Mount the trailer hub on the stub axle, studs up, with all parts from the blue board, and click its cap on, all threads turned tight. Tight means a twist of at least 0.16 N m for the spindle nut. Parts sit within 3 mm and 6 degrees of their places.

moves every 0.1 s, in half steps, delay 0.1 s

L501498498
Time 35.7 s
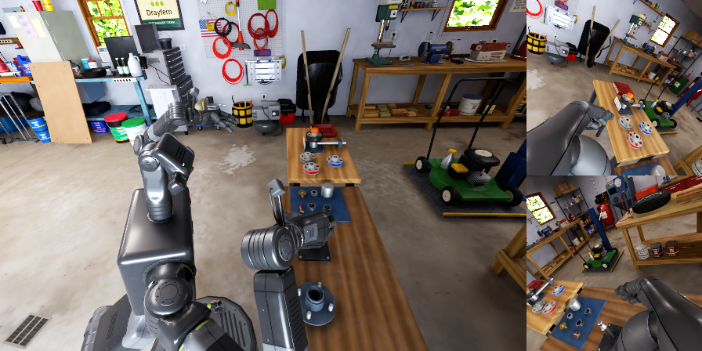C535 R521606360493554584600505506096t515488623i521606624m504606625r487607622l472604602e506639267 L463596486587548489490496401096t515512623i521394624m504394625r487393622l472396602e362620490

R500494500 L500494500
R498484499e494486498 L498486499e491484495
R497472498e488472493 L497472498e483466492
R495460496501500498500e482460491 L495460496501500498500e482452491
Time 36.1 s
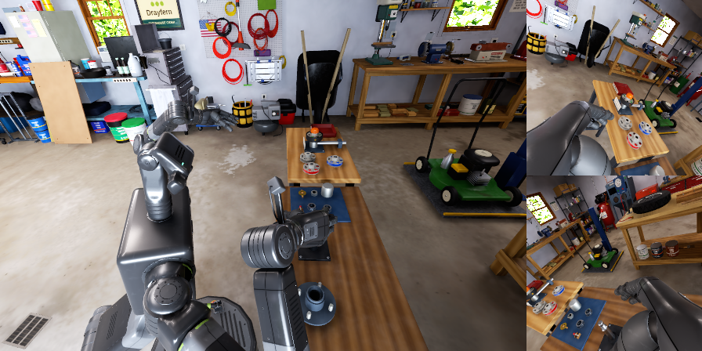C535 R521604360492554584600505506096t515488623i521606624m504606625r487607622l472604602e506638267 L463594486587548489490496401096t515512623i521394624m504394625r487393622l472396602e362619490

R497452498e484454495 L497452498e488448496
R500442497e487446500 L498442499e494442501
R503446500e487446500 L500444500e498442503
R503454500e487450497 L503452500e496446502
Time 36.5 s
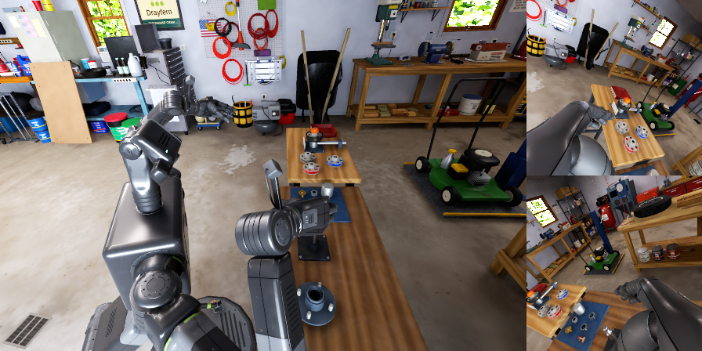C535 R520593360493554584600504506096t515488623i521606624m504606625r487607622l472604602e503628266 L462584485587548490490496401096t515512623i521394624m504394625r487393622l472396602e359608489

R503458500e487456497 L503458500e496452502
R503458500e487456497 L503458500e498454503
R502456501e487454497 L503456500e498452503
R502456501e488452496 L503454500e498448503
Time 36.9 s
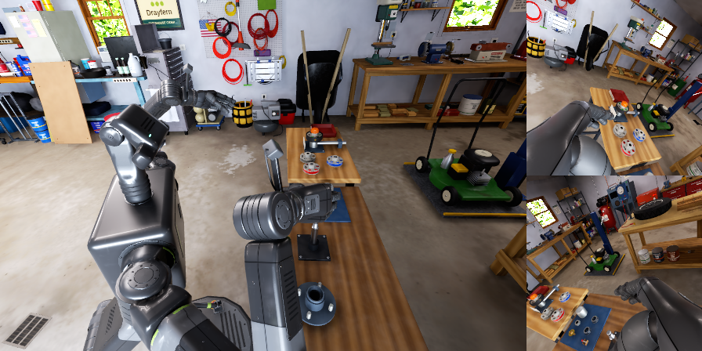C535 R520585360493554584600504506096t515488623i521606624m504606625r487607622l472604602e501619266 L462575485587548489490496401096t515512623i521394624m504394625r487393622l472396602e358598490

R503456500e490452497 L503452500e499448502
R504458498e491456498 L503456500e500454503
R504460498e491458498 L503460500e500458503
R503458500e493456499 L503458500e500456503
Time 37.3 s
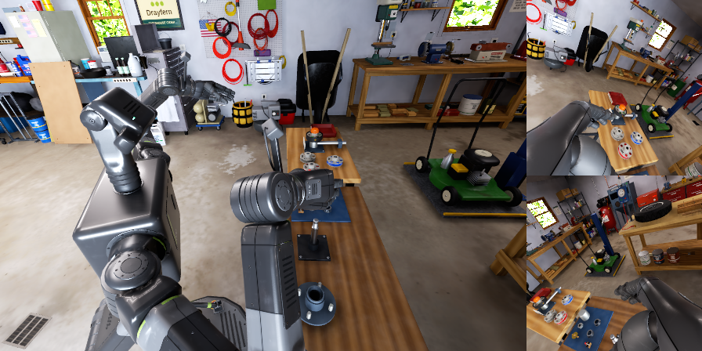C535 R520576360493554584600504506096t515488623i521606624m504606625r487607622l472604602e499610265 L462566485587548490490496401096t515512623i521394624m504394625r487393622l472396602e358588490

R503458500e493456499 L504458501e500454503
R503456500e493454499 L506456499e500452503
R504456501e494452498 L506454499e500450503
R504458501e494452498 L504456498e500452500
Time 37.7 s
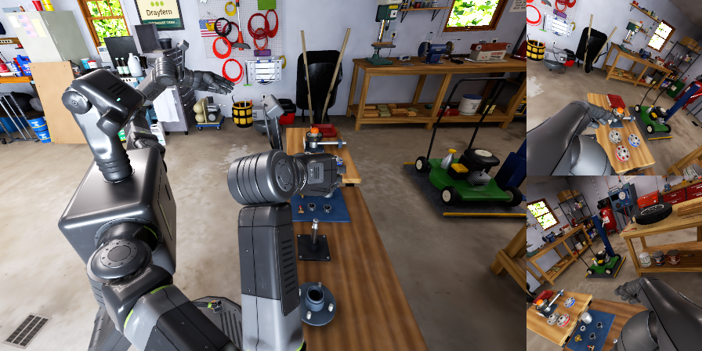C535 R521567360493554584600504506096t515488623i521606624m504606625r487607622l472604602e497601265 L463558485587548489490496401096t515512623i521394624m504394625r487393622l472396602e358579491

R503462500499500502500e496458499 L503460500499500502500e502458501
R503460500e497458500 L503460500e502460501
R503462500e497460500 L503462500e502460501
R503470500e492464494 L503470500e494462498
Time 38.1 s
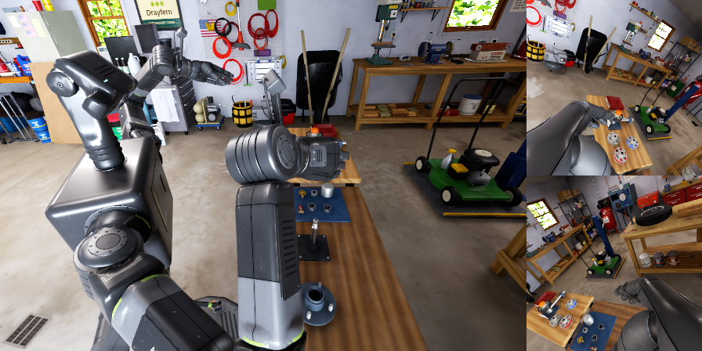C535 R521559360493554584600505506096t515488623i521606624m504606625r487607622l472604602e496592265 L463550485587548489490496401096t515512623i521394624m504394625r487393622l472396602e359570491

R503480500e491474493 L503480500e492470497
L503490500e494484498
hold
hold
